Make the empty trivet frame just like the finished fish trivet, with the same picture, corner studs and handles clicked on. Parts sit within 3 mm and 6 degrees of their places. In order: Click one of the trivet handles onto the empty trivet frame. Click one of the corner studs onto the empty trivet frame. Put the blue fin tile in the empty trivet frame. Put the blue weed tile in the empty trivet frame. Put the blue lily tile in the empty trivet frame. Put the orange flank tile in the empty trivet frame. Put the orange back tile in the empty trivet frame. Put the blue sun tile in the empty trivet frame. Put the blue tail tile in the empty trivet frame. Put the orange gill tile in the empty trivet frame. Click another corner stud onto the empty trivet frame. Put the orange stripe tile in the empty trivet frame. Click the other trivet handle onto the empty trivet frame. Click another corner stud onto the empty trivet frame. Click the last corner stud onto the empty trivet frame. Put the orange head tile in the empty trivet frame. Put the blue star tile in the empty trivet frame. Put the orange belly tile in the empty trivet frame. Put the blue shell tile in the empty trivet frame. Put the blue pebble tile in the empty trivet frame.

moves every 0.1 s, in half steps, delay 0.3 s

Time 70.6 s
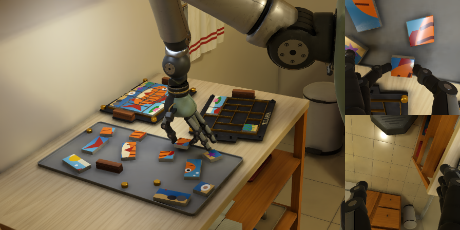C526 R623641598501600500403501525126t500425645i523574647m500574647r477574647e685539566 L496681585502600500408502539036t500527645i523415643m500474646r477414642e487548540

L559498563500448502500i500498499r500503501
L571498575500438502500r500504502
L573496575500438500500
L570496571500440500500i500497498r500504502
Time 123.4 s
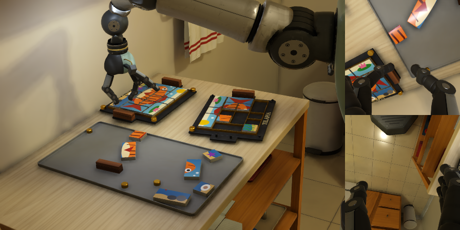C526 R624641598501600500403501525126t500425645i523574647m500574647r477574647e685539566 L454660611500600500406500467029t500524645i523398629m500477646r477399631e482561544

L529496475500566500500
L524496480500554500500
L515498487500540500500
L508500491500524500500
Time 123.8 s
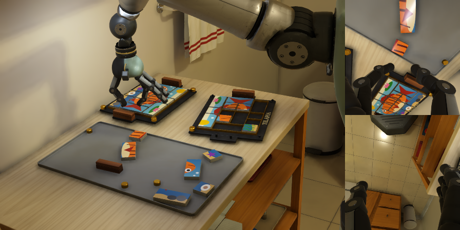C526 R623641598501600500403501525126t500425645i523574647m500574647r477574647e685539566 L459661605500600500401500514029t500524645i523398629m500477646r477397629e484555541

L503498494500510500500
L503496496500504500500
hold
hold
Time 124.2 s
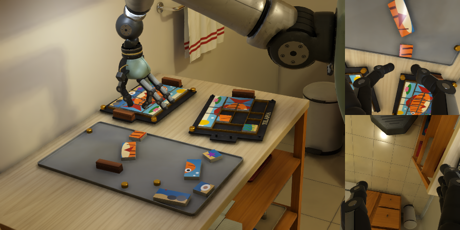C526 R623641598501600500403501525126t500425645i523574647m500574647r477574647e685539566 L463661603499600500411500545029t500524645i523398629m500477646r477397629e485551539

hold
L489504502500486500500
L476510506500470500500
L461516513500454500500
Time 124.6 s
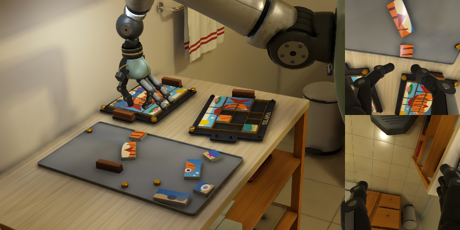C526 R623641598501600500403501525126t500425645i523574647m500574647r477574647e685539566 L463661603500600500411500546029t500524645i523398629m500477646r477397629e485551539

L445522520500440500500
L430530525500430500500
L424532526500428500500
L439524519500444500500
